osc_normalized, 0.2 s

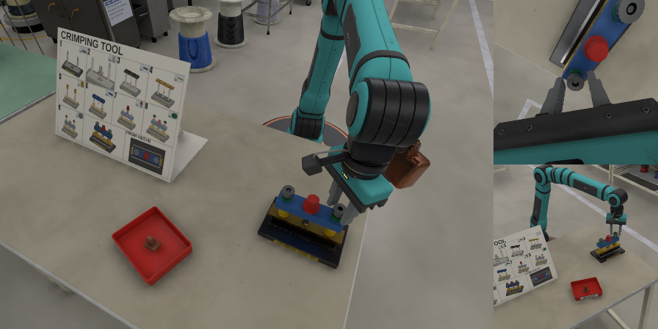R 735 242 125, 1 0 -100, -66 -75 -1, 36. Base. Camera 1091 219 564, -61 -31 -73, -48 88 3

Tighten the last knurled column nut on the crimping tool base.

[0.001, 0.000, -0.002, 0.001, -0.001, 0.354, 0.35, 0.000, 0.000, 0.000]
